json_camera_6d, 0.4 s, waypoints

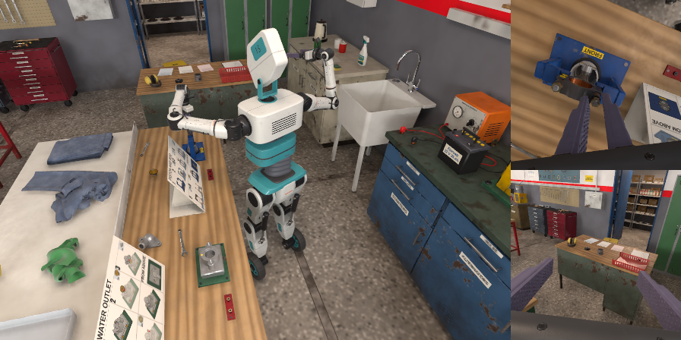R 260 -764 2026, -66 -29 69, 75 -38 55, 128. L -428 -272 1985, 2 78 62, 66 45 -60, 20. Base. Camera 1235, -2 -78 -62
{"right": {"position": [0.260, -0.764, 2.026], "rotation": [-0.102, -0.879, -0.466, 0.746, -0.378, 0.548], "gripper": 0.128}, "left": {"position": [-0.428, -0.272, 1.985], "rotation": [0.749, -0.425, 0.509, 0.662, 0.454, -0.596], "gripper": 0.020}, "base": [0.000, 0.000, 0.000]}

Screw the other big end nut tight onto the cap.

{"right": {"position": [0.260, -0.764, 2.026], "rotation": [-0.102, -0.879, -0.466, 0.746, -0.378, 0.548], "gripper": 0.128}, "left": {"position": [-0.428, -0.272, 1.985], "rotation": [-0.089, -0.617, 0.782, 0.996, -0.075, 0.054], "gripper": 0.020}, "base": [0.000, 0.000, 0.000]}
